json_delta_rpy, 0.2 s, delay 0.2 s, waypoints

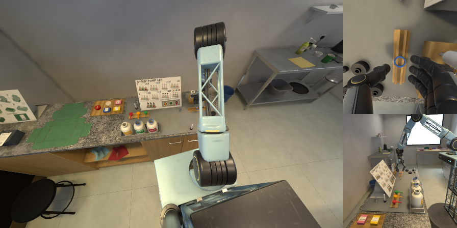R 646 -264 76, -1 0 -100, 99 -12 -1, 49, tips 0 -37 176, 30 35 178, 0 35 178, -30 35 178. Base. Camera 10 184 941, 56 -15 -81, -26 -97 0

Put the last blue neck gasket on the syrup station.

{"arm": {"position": {"x": 0.3, "y": 1.6, "z": -28.8}, "thumb": {"thumb_x": 0.0, "thumb_y": -0.1, "thumb_z": -0.1}, "index": {"index_x": 0.0, "index_y": 0.1, "index_z": -0.1}, "middle": {"middle_x": 0.0, "middle_y": 1.0, "middle_z": -0.1}, "ring": {"ring_x": 0.0, "ring_y": 0.4, "ring_z": -0.1}}, "base": {"forward": 0.4, "left": 0.0, "turn_left": -0.1}}
